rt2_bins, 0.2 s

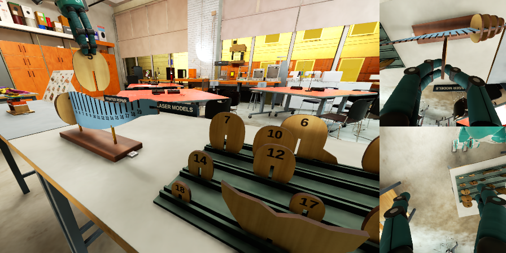R 291 -329 1333, 0 0 -100, 0 100 0, 126, tips 0 -75 146, 12 74 147, -12 74 147. L 338 619 1138, 15 -7 -99, 0 100 -7, 0, tips 0 10 144, 12 -7 147, -12 -7 146. Base. Head 41 20. Camera 178 61 1064, 71 62 -34, 66 -75 0

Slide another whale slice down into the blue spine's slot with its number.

0 128 128 128 128 128 128 0 128 128 128 128 128 128 128 128 128 106 161 137 128 129 150 255 128 128 128 128 128 128 128 128 128 128 128 128 128 128
